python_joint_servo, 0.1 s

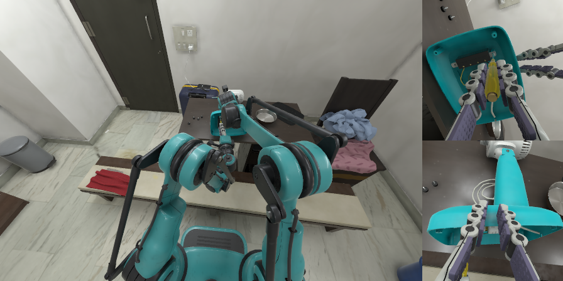R joints -17 30 112 -20 48 -154, 769 -22 213, 72 -4 -70, -4 -100 2, 17. L joints -30 38 159 -80 40 168, 660 4 157, 98 17 -11, 12 -6 99, 14. Torso joints 13. Camera 50 7 766, 64 6 -77, 9 -100 0
right.servo_j([-0.294, 0.523, 1.961, -0.347, 0.830, -2.684])
right.gripper.move(0.017)
left.servo_j([-0.519, 0.658, 2.766, -1.402, 0.694, 2.933])
left.gripper.move(0.014)
torso.move(0.013)

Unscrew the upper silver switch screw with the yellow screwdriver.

right.servo_j([-0.293, 0.527, 1.962, -0.338, 0.836, -2.685])
left.servo_j([-0.522, 0.657, 2.765, -1.408, 0.697, 2.596])
left.gripper.move(0.000)
